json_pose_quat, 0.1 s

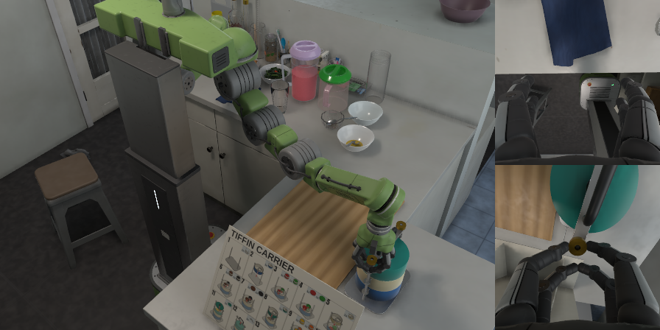R -52 -786 205, 0 0 -100, 34 -94 0, 22, tips 18 -18 146, 18 20 147, -18 6 142, -18 -6 142. L 459 263 152, 0 0 -100, 0 -100 0, 126, tips 18 74 147, 18 -74 147, -18 -74 147, -18 74 147. Base. Camera -818 -1088 1253, 54 52 -66, 66 -75 -5
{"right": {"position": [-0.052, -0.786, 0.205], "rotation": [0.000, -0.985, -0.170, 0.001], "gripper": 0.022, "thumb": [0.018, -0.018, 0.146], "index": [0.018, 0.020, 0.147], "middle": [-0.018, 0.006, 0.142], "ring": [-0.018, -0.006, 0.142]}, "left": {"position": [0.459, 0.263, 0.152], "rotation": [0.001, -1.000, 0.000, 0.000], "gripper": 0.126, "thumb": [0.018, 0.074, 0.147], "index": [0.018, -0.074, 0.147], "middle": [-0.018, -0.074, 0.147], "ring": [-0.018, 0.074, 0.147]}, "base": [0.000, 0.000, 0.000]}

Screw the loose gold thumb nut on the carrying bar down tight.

{"right": {"position": [-0.052, -0.777, 0.205], "rotation": [0.001, -0.997, 0.074, 0.001], "gripper": 0.007, "thumb": [0.019, -0.006, 0.142], "index": [0.018, 0.002, 0.140], "middle": [-0.018, 0.001, 0.141], "ring": [-0.018, -0.001, 0.140]}, "left": {"position": [0.459, 0.263, 0.151]}}
